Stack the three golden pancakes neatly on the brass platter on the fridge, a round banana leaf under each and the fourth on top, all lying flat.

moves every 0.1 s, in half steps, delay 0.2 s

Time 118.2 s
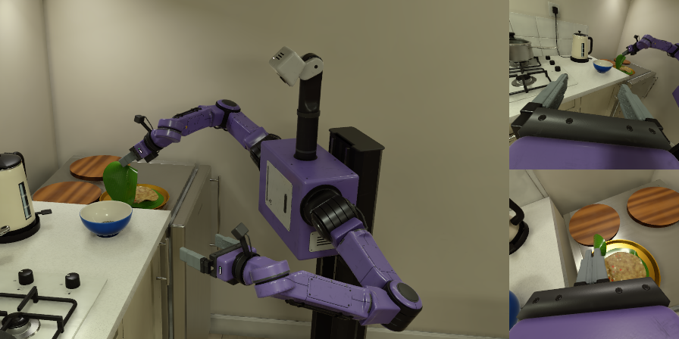C522 R397690726425561523529500596003e480664786 L476670556427507568568505573094e588698546

R519560559
R517560559
R519560557
R519562557
R518562555
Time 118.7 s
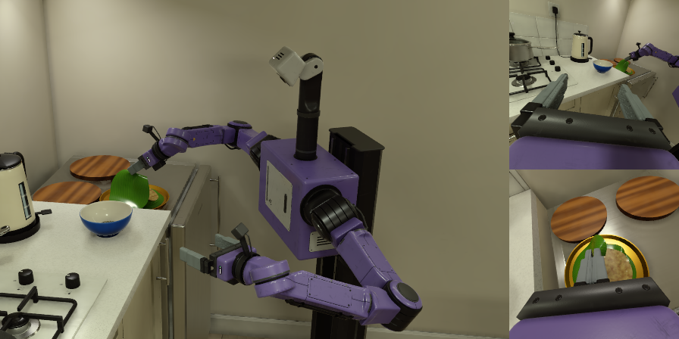C522 R401703740425562523530501595003e492685793 L476670556427507568568505573094e588698546

R516562555
R514558549
R513554541
R508544527
R505532516
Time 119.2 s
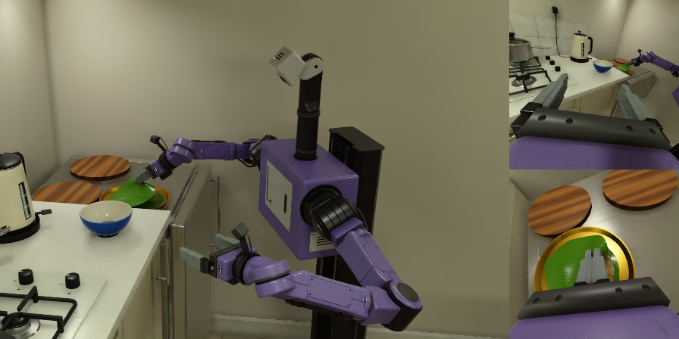C522 R405716752425562523530501595003e508701792 L476670556427507568568505573094e588698546

R502518506
hold
hold
hold
hold
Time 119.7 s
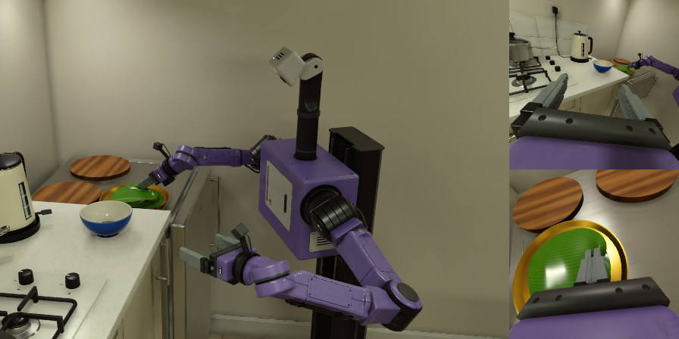C522 R406723755425561523530501595003e514705791 L476670556427507568568505573094e588698546

R500500500500500500525
hold
hold
hold
hold
hold
